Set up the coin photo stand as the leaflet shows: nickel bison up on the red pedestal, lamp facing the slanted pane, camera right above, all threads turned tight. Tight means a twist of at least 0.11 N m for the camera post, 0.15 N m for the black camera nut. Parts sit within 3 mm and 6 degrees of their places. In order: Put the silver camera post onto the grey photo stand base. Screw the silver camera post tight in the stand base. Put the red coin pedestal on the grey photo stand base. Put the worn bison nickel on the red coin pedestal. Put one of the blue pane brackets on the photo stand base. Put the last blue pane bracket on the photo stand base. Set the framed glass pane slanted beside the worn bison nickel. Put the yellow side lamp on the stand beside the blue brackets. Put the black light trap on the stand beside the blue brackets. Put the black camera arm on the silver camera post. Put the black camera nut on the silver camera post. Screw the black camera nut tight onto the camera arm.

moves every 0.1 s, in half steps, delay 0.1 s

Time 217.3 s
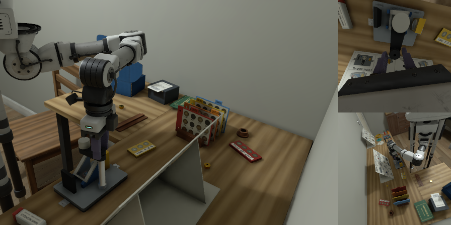C528 R466617404500600502508498600037e475563493

R500500500498376499500
R500500500500376500500
R500500500499376502500
R500500500498376499500
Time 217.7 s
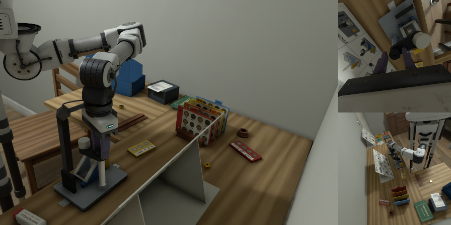C528 R466617404500600502427499568037e474556493

R500500500498376499500
R500500500500376500500
R500498500499376502500e490474499
R500498500498376499500e499500502
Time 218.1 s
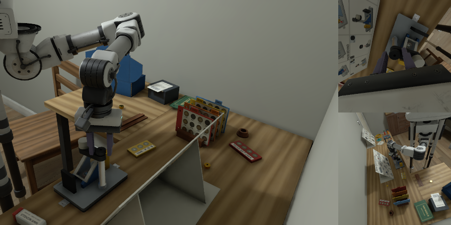C528 R466617404500600502401501485037e472549493

R500500500498376499500
R500500500500376500500e503508500
R500500500500384500463e502506501
R500502500500426500500
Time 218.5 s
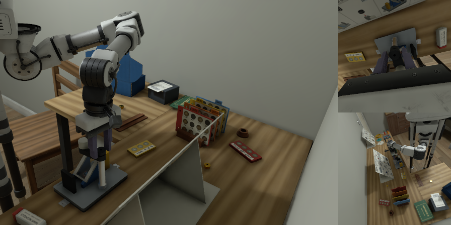C528 R466617404500600501458501409037e471549493

hold
R500500500500496500500
hold
hold
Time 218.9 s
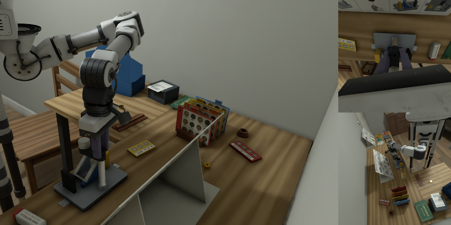C528 R466617404500600501470501405027e471548493

R500500500500508500500
R500500500500550500500
R500500500500596500500
R500500500500620500500
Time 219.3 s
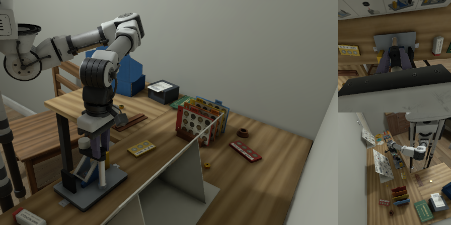C528 R466617404500600501448501415027e472549493

R500500500500624500500
R500500500500624500500
R500500500502624501500
R500500500502624501500
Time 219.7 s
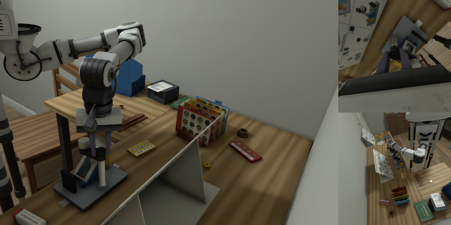C528 R466617404500600501401501487027e473556494

R500500500500624500500
R500500500500624500500e507534498
R500500500500624500500
R500500500500624500500
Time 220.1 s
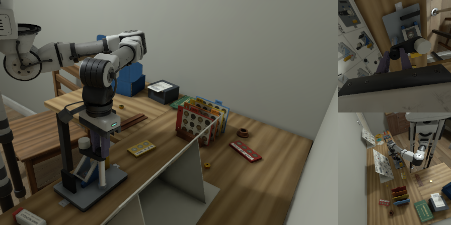C528 R466617404500600501428500569027e475563494

R503500500501624498500
R503500500503624500500
R503500500503624500500
R503500500501624498500e504526495
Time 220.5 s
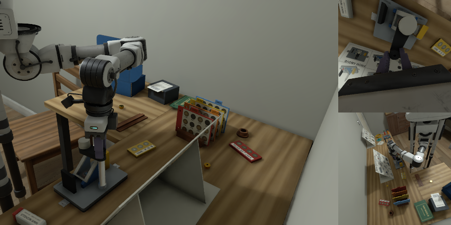C528 R466617404500600501510499600027e476568493

R503500500501624498500e503516497
R501500498501624498500e499484502
R501500498501616498500
R501500498501574498500
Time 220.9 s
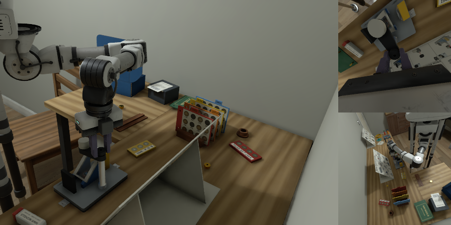C528 R466617404500600501584499555027e476570493

R503500500500528500500
hold
hold
R501500498501500498510
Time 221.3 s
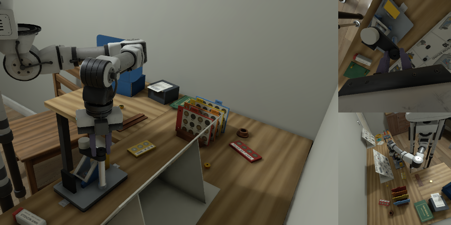C528 R466617404500600501594500535027e476570493

hold
hold
hold
hold
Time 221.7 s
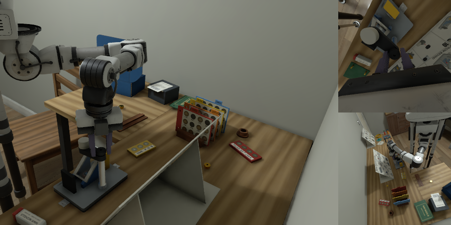C528 R466617404500600502594499535037e476570492

hold
R499500502500490500500
R500500500500450500500
R500500500498404499500
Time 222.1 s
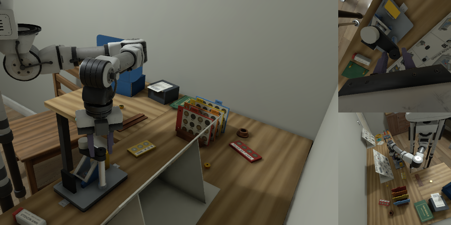C528 R466617404500600502591499541037e476570492

R500500500498380499500
R499500502499376502500
R500500500499376502500
R500500500500376500500
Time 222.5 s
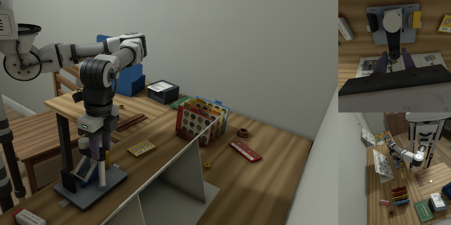C528 R466617404500600501519499598037e475563493

R500500500500376500500
R500498500498376499500
R500498500498376499500
R500500500500376500500e496478499
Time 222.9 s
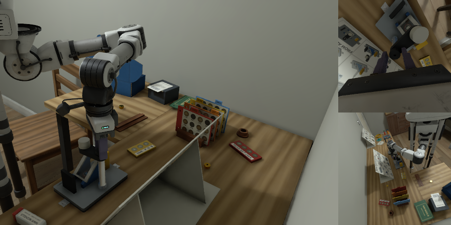C528 R466617404501600501444499583037e474558493

R500500500499376502500
R500500500498376499500
R500500500498376499500
R498500499500376500500
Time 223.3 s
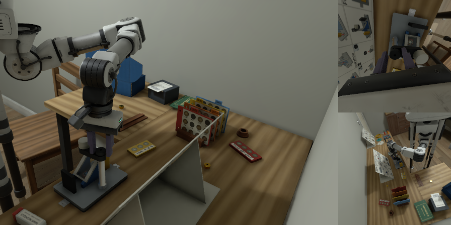C528 R466617404501600501400501508037e473553494

R500500500500376500500e497488497
R500500500500376500500e500500500
R500500500498376499500e497494503
R500500500498384499463e500504503
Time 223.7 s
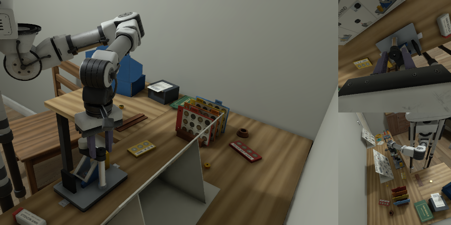C528 R466617404500600501432501427037e472549493

R500500500500426500500
hold
R500500500500496500500
hold
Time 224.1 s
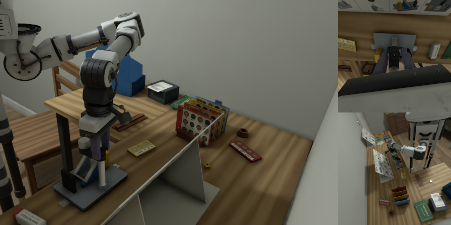C528 R466617404500600501470501405030e471549493

hold
R498500499500510500500
R500500500500550500500e507522501
R500500500500594500500
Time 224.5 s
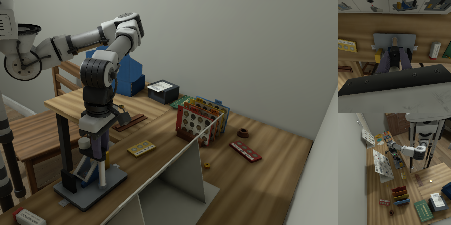C528 R466617404500600501464501407026e471549493

R500500500500620500500
R500500500500624500500
R500500500500624500500
R500500500500624500500
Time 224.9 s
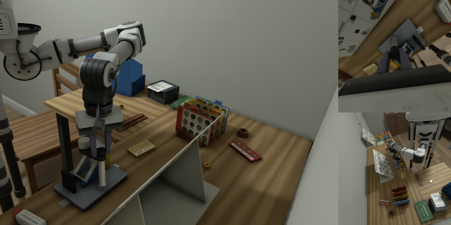C528 R466617404500600501403501476026e474557494

R500500500500624500500
R502500501501624498500e507534498
R502500501501624498500
R502500501502624501500
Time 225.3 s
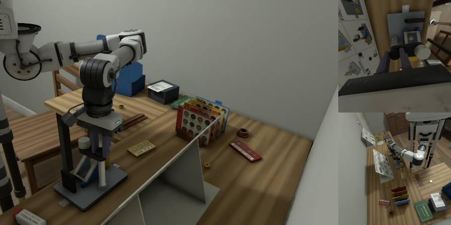C528 R466617404501600501414500552026e475562494

R502500501502624501500
R502500501501624498500
R503500500501624498500
R503500500501624498500
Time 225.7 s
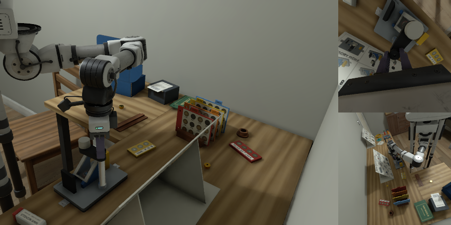C528 R466617404500600501487499599026e476568493

R503500500501624498500e504528495
R503500500500624500500e500504500
R503500500500624500500e497482503
R501500498501616498500
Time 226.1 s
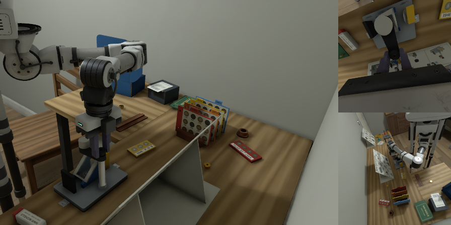C528 R466617404500600501570499572026e476571493

R501500498501574498500
R501500498500528500500
hold
hold
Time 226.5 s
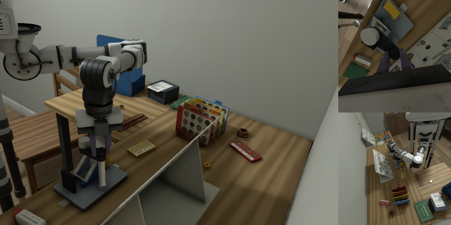C528 R466617404500600501594499535026e476570493

R501500498500500500512
hold
hold
hold
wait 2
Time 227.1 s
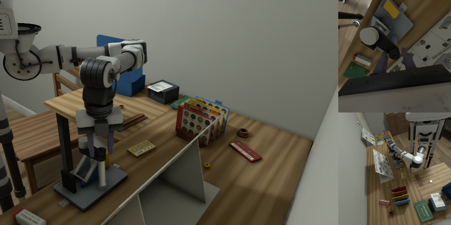C528 R466617404500600501594499535038e476570492

R500500500500490500500
R500500500500450500500
R500500500500404500500
R499500502498382499500
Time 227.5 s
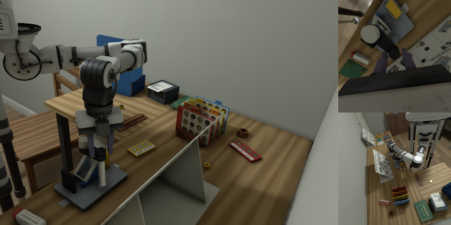C528 R466617404500600501588499548038e476569492

R500500500498376499500
R500500500500376500500
R500500500500376500500
R500500500500376500500
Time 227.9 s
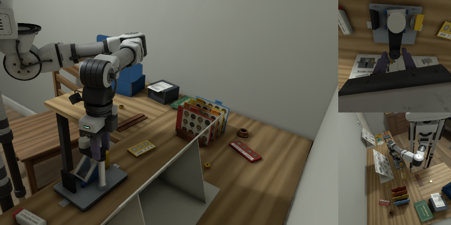C528 R466617404501600502508498600038e475562493

R500500500497376500500
R500500500497376500500e493478505
R500500500500376500500
R500500500500376500500
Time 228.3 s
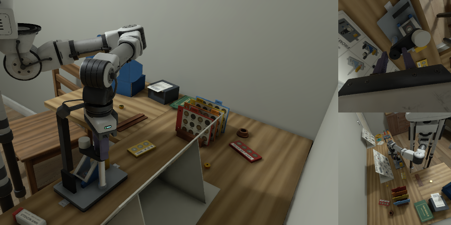C528 R466617404500600501427500568038e474557494

R500500500500376500500
R500500500498376499500
R500500500498376499500
R497500500500376500500e493474499
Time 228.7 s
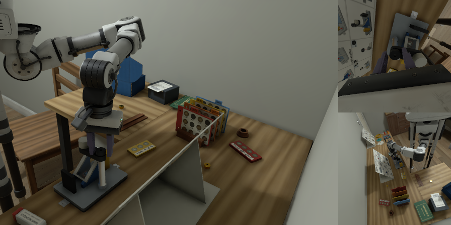C528 R466617404501600501401501486038e472549493

R500500500500376500500e502502501
R500500500500376500500
R500500500498384499463e499498502
R500498500498426499500
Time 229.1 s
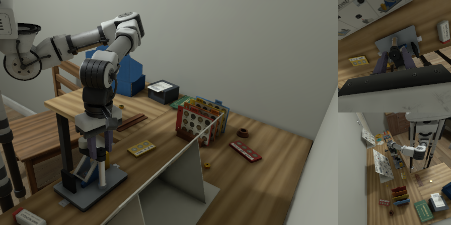C528 R466617404500600501440501420038e471548493

R500500500500472500500
hold
hold
hold
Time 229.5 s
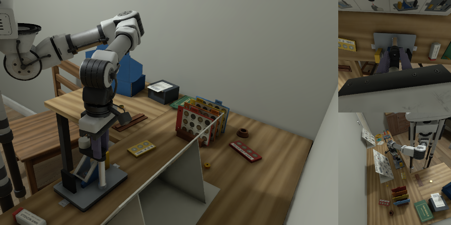C528 R466617404500600501470501405026e471548493

R500500500500508500500
R500500500500550500500
R500500500500596500500
R500500500500620500500e512542502
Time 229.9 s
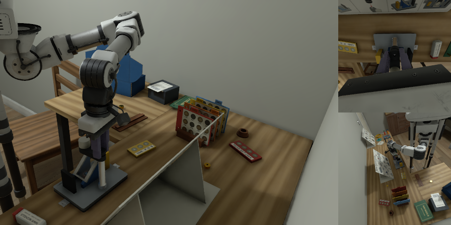C528 R466617404501600501457501410026e471549493

R500500500500622500500
R500500500502624501500
R500500500502624501500
R500500500500624500500
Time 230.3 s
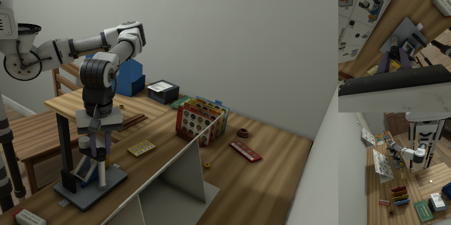C528 R466617404500600501403501476026e474557494

R500500500500624500500
R500500500500624500500
R501500498500624500500
R500500500501624498500e505528497
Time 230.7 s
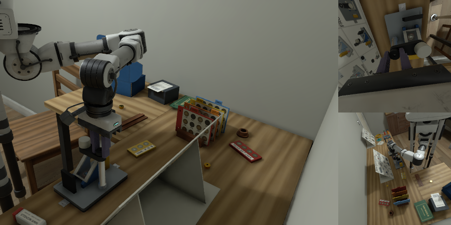C528 R466617404500600501421500561026e475563494

R500500500501624498500
R503500500500624500500
R503500500502624501500
R501500498501624498500
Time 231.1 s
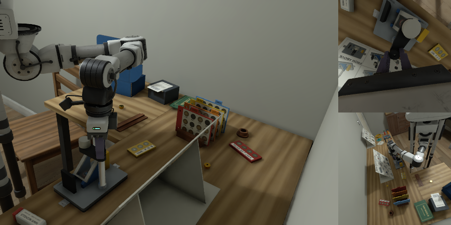C528 R466617404500600501509499600026e476569493

R501500498501624498500
R500500500501624498500e500496500
R500500500500616500500e497484503
R500500500500576500500
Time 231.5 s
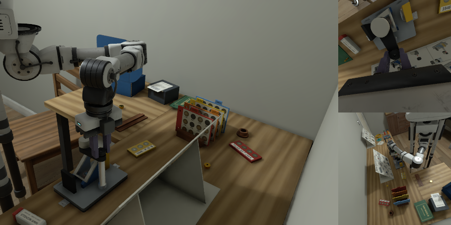C528 R466617404500600501576499564026e476571493

R500500500501532498500
hold
hold
R500500500500502500514
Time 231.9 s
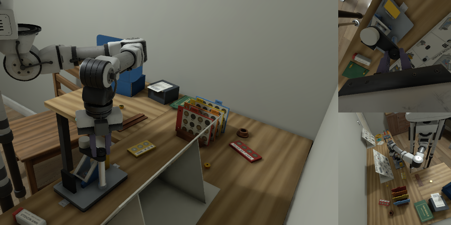C528 R466617404500600501593499536025e476569493

hold
hold
hold
hold
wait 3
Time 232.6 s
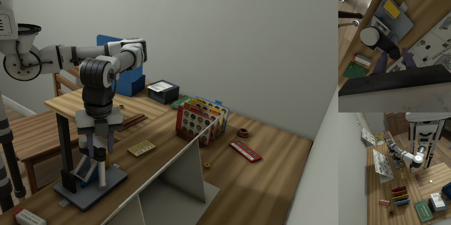C528 R466617404501600501593499535039e476569493

R499468502
R495434506500498500531
R476414519502478501500
R456412533502458501500e471408531
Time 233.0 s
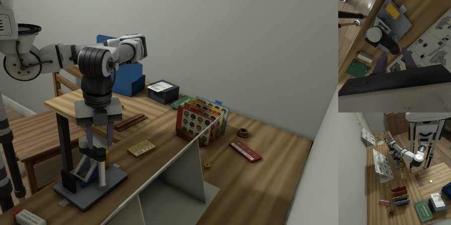C528 R465608405500600501593499537039e475566493

R444418544500448500500e460402544
R439426548500446500500e458422546
R445440543500454503500e465448538
R456454533500464503500e478474526
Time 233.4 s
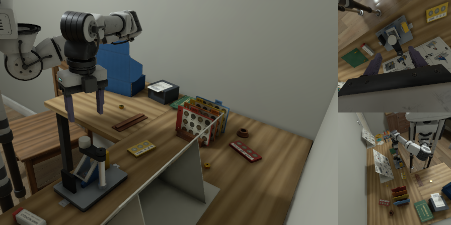C528 R453592414501600501573499568070e469549501

R475474521502478501500e492496512
hold
R499500502
hold
